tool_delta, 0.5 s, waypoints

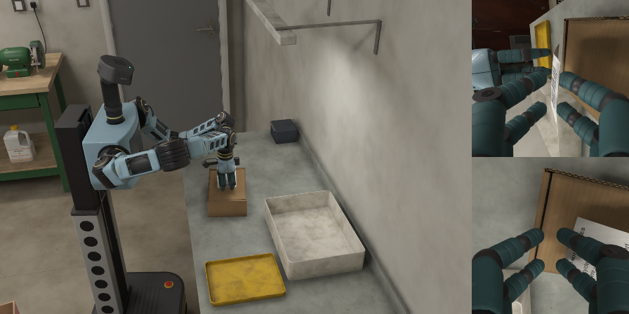R -63 1082 1507, 0 100 0, -22 0 97, 11, tips 19 -14 131, 19 14 131, -19 14 131, -19 -14 131. L -68 1051 1632, 1 38 -93, 0 93 38, 10, tips 19 15 131, 19 -11 130, -19 -11 131, -19 14 130. Base. Camera 1222, -1 53 85, 100 2 0

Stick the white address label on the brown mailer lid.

R494524505500500500500i500500500m500501500r500500500 L500540503500500500501t500500500i500501500m500500500r500500500 B500500500
